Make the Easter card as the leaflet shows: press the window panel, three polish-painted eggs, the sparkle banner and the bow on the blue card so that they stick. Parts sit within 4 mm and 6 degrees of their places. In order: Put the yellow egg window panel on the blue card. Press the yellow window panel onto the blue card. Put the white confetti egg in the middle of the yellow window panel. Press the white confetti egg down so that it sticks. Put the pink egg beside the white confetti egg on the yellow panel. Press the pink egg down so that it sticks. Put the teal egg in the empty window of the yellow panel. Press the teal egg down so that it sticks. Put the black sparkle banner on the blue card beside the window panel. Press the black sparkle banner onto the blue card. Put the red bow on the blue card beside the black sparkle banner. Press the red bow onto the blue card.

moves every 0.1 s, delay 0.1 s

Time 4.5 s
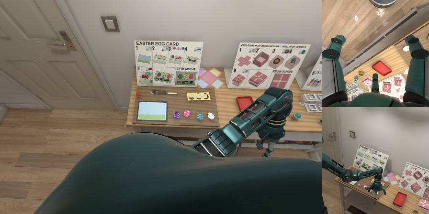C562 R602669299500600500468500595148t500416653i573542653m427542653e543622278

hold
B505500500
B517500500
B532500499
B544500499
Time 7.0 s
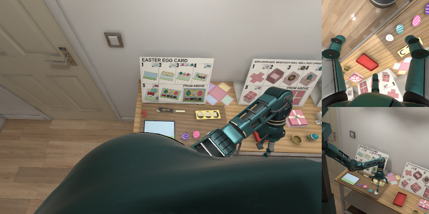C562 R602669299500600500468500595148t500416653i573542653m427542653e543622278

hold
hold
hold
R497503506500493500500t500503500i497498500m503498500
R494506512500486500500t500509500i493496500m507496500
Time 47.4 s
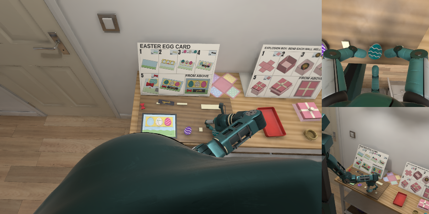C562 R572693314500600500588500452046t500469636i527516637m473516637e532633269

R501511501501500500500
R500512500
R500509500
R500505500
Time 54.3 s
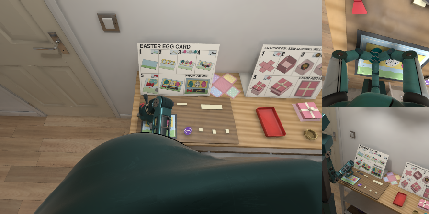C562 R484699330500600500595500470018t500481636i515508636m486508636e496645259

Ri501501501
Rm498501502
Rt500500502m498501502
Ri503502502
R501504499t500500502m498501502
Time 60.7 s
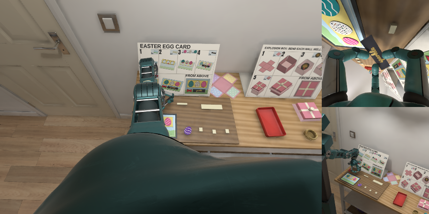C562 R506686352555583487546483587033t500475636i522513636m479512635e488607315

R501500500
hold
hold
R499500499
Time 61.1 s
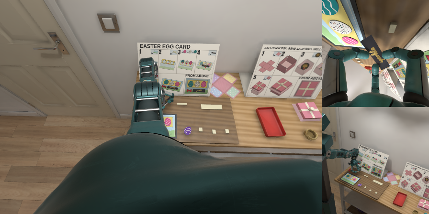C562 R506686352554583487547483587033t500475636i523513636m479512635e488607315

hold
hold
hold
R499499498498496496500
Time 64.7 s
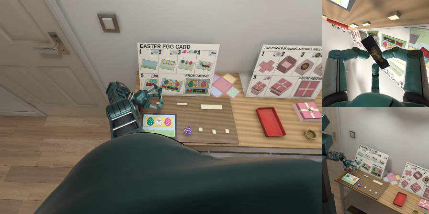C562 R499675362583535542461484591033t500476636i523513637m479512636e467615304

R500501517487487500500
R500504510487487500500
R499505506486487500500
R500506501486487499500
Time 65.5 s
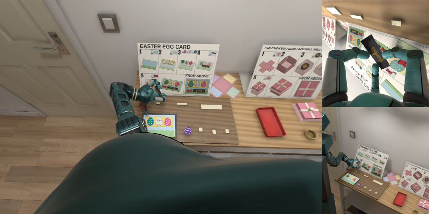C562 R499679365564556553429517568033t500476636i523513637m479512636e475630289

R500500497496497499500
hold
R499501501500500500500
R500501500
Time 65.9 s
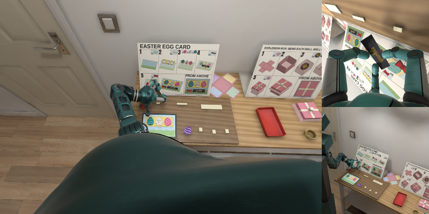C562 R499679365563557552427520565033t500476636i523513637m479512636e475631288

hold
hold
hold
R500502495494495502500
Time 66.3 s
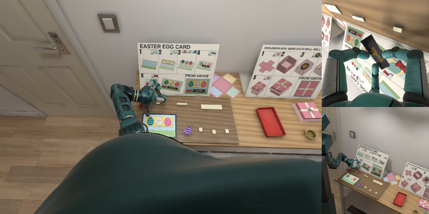C562 R499679365563558553427520565033t500476636i523513637m479512636e475631288

R500504489488490504500
R502503485486488505500
R502501484486488505500
R502501484487487505500
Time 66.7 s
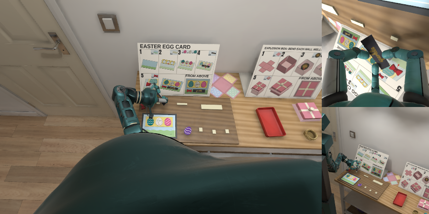C562 R499681360551570550417525550033t500476636i523513637m479512636e479636281

R502501484487487505500
R502502483487487505500
R502502483488487505500
R501502482488487506500
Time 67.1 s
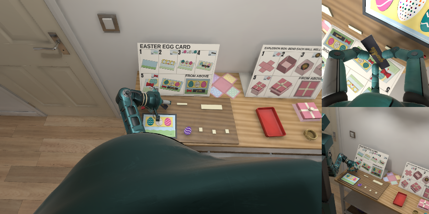C562 R499682351534584542407525525033t500476636i523513637m479512636e486642269

R501503481488487506500
R502503480488486505500
R502504479489486505500
R502505478489486505500
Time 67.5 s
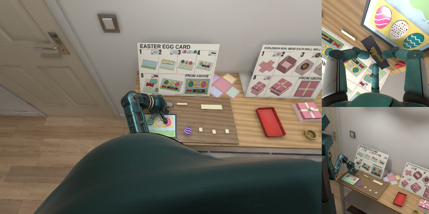C562 R499683343521592533402521503033t500476636i523513637m479512636e489644264

R501506478489486504500
R501507477489486504500
R502509476489485504500
R502511475489485503500
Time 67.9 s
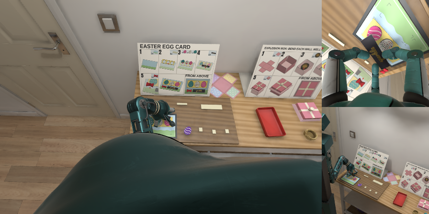C562 R499686333508598520403512479033t500476636i523513637m479512636e492645256

R501513475489485503500
R501515474489486503500
R501516476490487503500
R501516484493491502500
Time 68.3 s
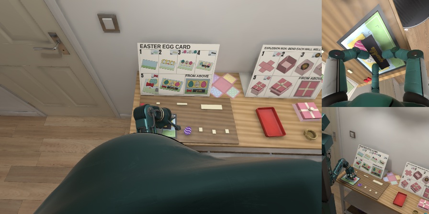C562 R500693320500600503411502455033t500476636i523513637m479512636e494646246

R500515493
R500509498499499500500
hold
hold
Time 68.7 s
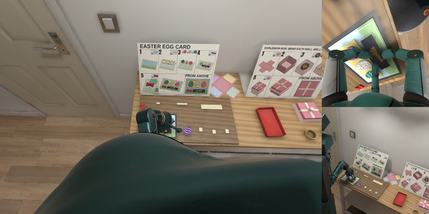C562 R500697318499600500413500451033t500476636i523513637m479512636e495646245

hold
R500502500500501499500
R500505500
R500506500500501500500
R500505500
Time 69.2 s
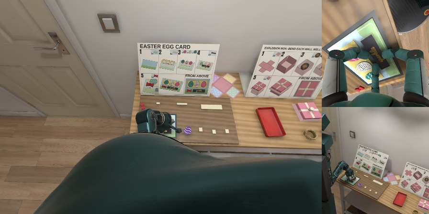C562 R500699318500600500412500453033t500476636i523513637m479512636e495646245

R500503500t500499500i497499499m500500499
Rt500497500i500500499m498501500
Rt500496500i501501499m497502500
Rm497502501
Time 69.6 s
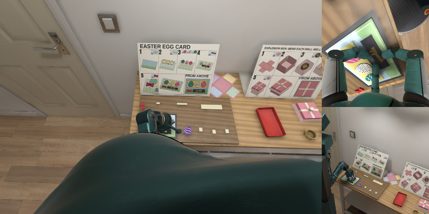C562 R500700318500600500412500453034t500474636i522513637m478512636e495646245

Ri502501500
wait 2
R500498500
R500495500t500504501i498499501m503499500
Rt500509501i493496501m508496500
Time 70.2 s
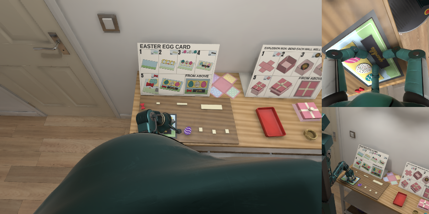C562 R500699318500600500412500453039t500472636i524514636m476514637e495646245

R500498499t500512500i490494500m511494500
R501499498t500502499i497498499m503499499
Rt500501498i496498497m503498497
R501499499t500499500i498499500m502499500
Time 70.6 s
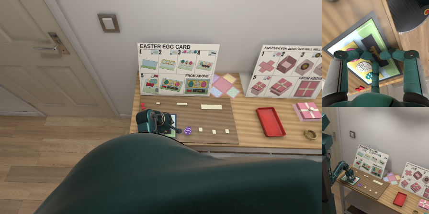C562 R500698318500600500412500453021t500482636i517510637m484509637e495646244

Rt500502501i496498501m503498501
R500500499t500503501i497498501m503498501
R500501499t500504500i497498500
R501501499t500501499i498499498m502499498
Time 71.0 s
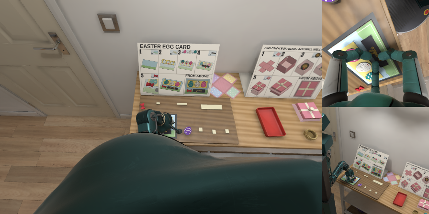C562 R500698318500600500412500453017t500482636i514508637m486508637e495646244

R501501499t500502499i496498498m504498498
R500502499t500499500i499500500m501500500
R500503500t500502499i498499499m502499499
R500505500t500501501i501501502m499501502
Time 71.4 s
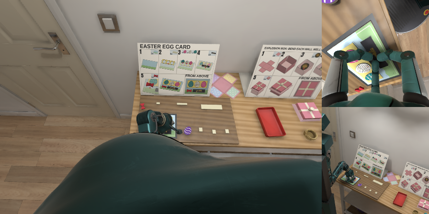C562 R500698317500600500412500453011t500484636i511506635m489506635e495646244

R500506500t500501500i499499500m501499500
R500504500t500501500i498499499m502499499
Rt500500501i502501501m498501501
Rt500500502m497502502
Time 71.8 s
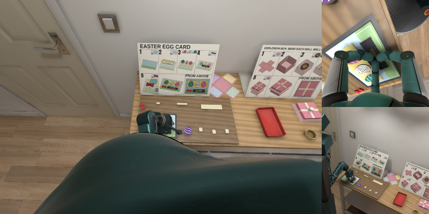C562 R501700318500600500412500453009t500486635i510506635m490506635e495646244

Ri503502503
Rt500499503i503502503m497502503
Ri503502503m497502503
hold
Rt500498503m497502503
R499503499t500495503i506503503m494503503
R499496500t500491503i509505503m491505503
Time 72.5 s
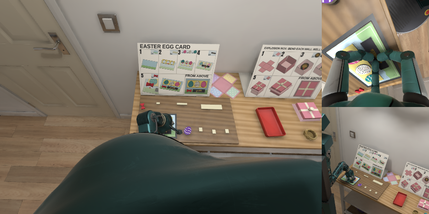C562 R501699318500600500412500453010t500487636i512507636m488507636e495646244

R498487501500501500500t500490502i510506502m490506502
R493480509500505500500t500494500i505503500m495503500
R488479516500510500500t500500499i499500499m501500499
R483484525500515500500t500502498
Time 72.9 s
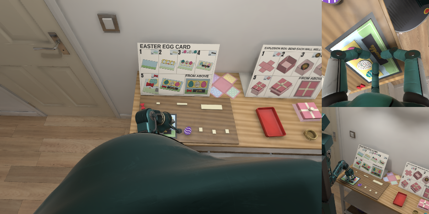C562 R499695319500600500410500456030t500478638i521512638m480512638e494646246

R479492530499517500500i497498499m503498499
R477497533499517500500t500501499
R477499533500517500500t500501500
R477499532500518500500
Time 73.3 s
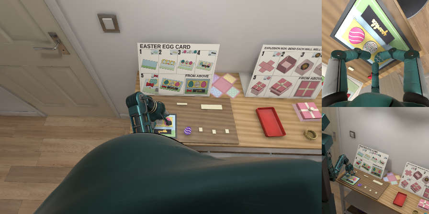C562 R491690331500600500402500478025t500479636i518510637m482510637e490644264

R477499532500518500500
R477500532500517501500
R477502532500517501500
R478504531500517500500
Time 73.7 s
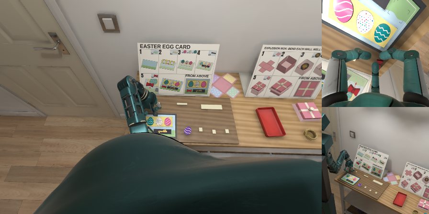C562 R479690347500600500400500508024t500480637i517510637m483510637e481633288

R480507528501516500500
R487511517501511500500
R494512507500506500500
R499508501
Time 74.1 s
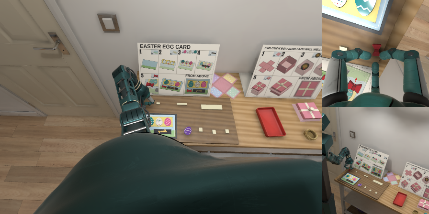C562 R472694356501600500404501528024t500480637i517510637m483510637e475621301

hold
hold
R500500500
R499501500
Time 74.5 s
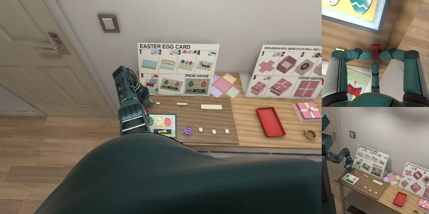C562 R472695357501600500404501529024t500480637i517510637m483510637e475621301

R499505501500500501500
R499509501
R499510501
R499509500500501500500
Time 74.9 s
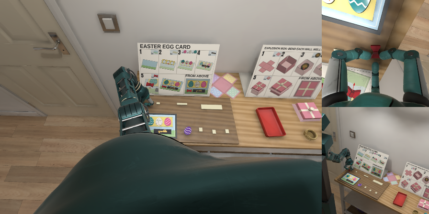C562 R472698357500600500404500529024t500480637i517510637m483510637e475619303

hold
hold
R500500500
Rt500502500i497498500m503498500
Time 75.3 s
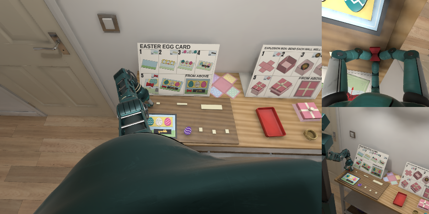C562 R472700357500600500405500530024t500480637i517510637m483510637e475618304

Rt500505500i495497500m505497500
hold
Rt500504500i495497500m505497500
Rt500504500i495497500m505497500
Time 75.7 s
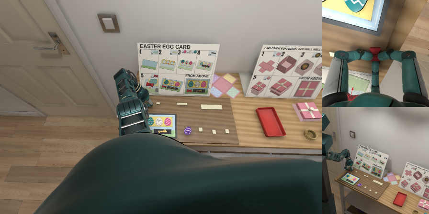C562 R472700357500600500405500530014t500485637i513508637m487507637e474618304

Rt500500499i498499498m502499498
Rt500502497i496498496m504498496
hold
Rt500502498
Rm502499498
hold
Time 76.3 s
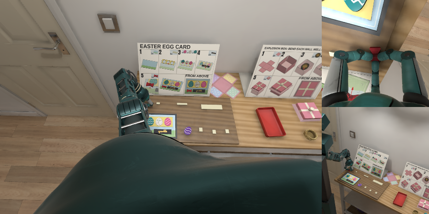C562 R472700357500600500405500530013t500484636i513507637m488507636e475618304

R500498500
R500491500500499500500
R501483499500498500500m501499500
R501482493500493500500
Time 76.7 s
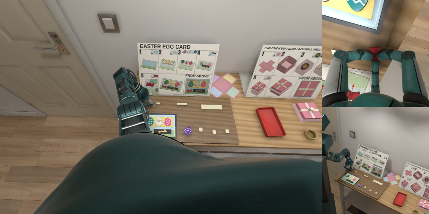C562 R472696357500600500404500529013t500484636i513507637m488507636e475621301

R502485488500486500500
R503490482500483500500i496497497m502499499
R504493480500482500500i496497497
R505496479500481500500i496497497
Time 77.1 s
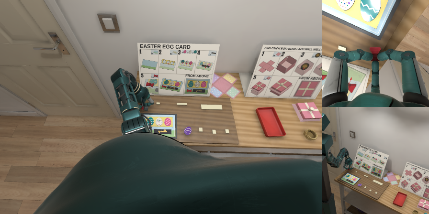C562 R473691350500600500400500506013t500484636i513507637m488507636e478631289

R505498478500481500500
R504499478500481500500
R504500479500481500500i497497497m501499499
R504500478500481500500i497497497m500499500
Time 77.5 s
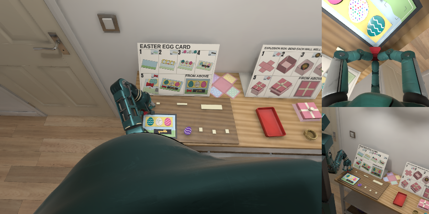C562 R475690342499600500402499480013t500484636i513507637m488507636e481638278

R504500478500481500500i497497497
R504500478500482500500i497497497
R504501479500482500500i497497498
R504501479500481500500i497497498m500499500
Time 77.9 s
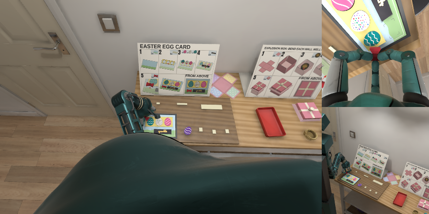C562 R477690331499600500413500450013t500484636i513507637m488507636e487644262

R504501478500481500500i497497498m500499500
R504503478500482500500i497497497m500499500
R504504479500482500500i497497497m500499500
R504507481500482500500i497497497m500499500
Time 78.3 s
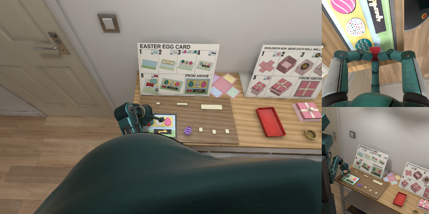C562 R478691322500600500431500428013t500484636i513507637m488507636e492646250

R504510483500483500500i497497498m500499500
R502512489500487500500i497497498m500499500
R501513495500492500500i497497498m500499500
R500509499500496501500i497497498m500499500
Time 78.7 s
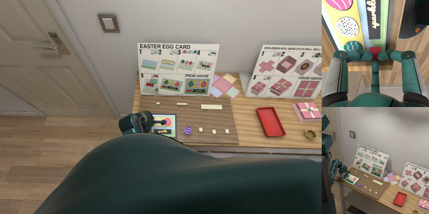C562 R479696317500600500446500416013t500484636i513507637m488507636e496646242

Ri497497497m500499500
hold
hold
hold
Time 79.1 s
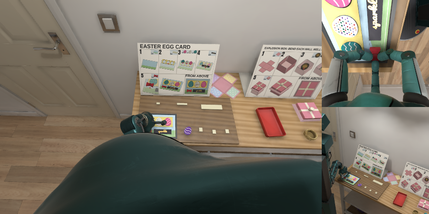C562 R479697317499600500447499415013t500484636i513507637m488507636e496646241

hold
R500500501
R501499502500500499500
hold
R500500500
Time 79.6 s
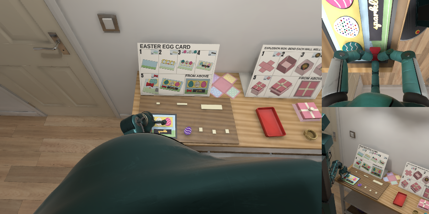C562 R480696317500600500447500415013t500484636i513507637m488507636e496646241

hold
R500501499
R500504499500499500500
R500507498
R500507499500499500500
R500505500t500501499i498498498m500499500
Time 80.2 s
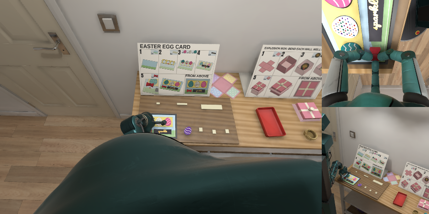C562 R480699316500600500448500415013t500484636i513507637m488507636e496646241

Ri499499500
Rt500499500i501500500m499500500
Rt500498500i501501500m498501500
Rt500497500i502501500
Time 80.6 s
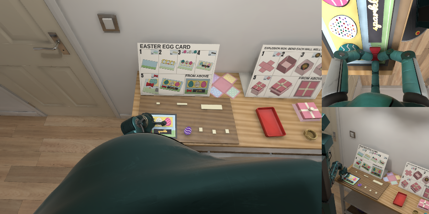C562 R480699317500600500448500414014t500484636i513508637m488507636e496646241

Rt500498500i502501500m498501500
Ri502501500m497502500
hold
hold
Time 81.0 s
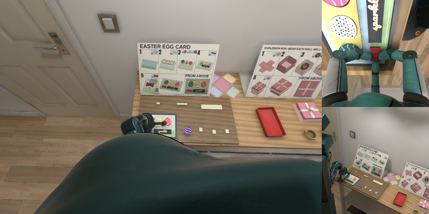C562 R480699316500600500448500414019t500481636i515509637m485509636e496646241

hold
R500496500
R501492500
R506493500
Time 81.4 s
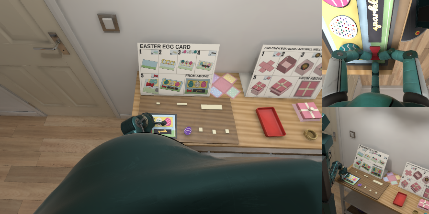C562 R480698316500600500449500414020t500481636i516509637m484509636e496646241

R512497499
R515500499
R515501500
R509502500
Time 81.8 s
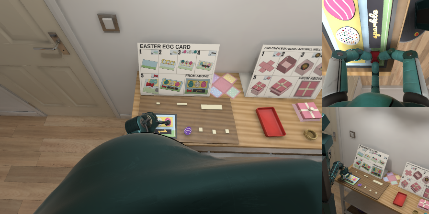C562 R485697316500600500449500414020t500481636i516509637m484509636e496646239

R503503500
R500505500
R500506500
R500505499
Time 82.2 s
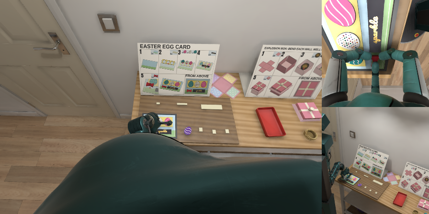C562 R486699317500600500449500414020t500481636i516509637m485509634e497646238

hold
Rm499501503
Rm498501504
hold
Rm498501505
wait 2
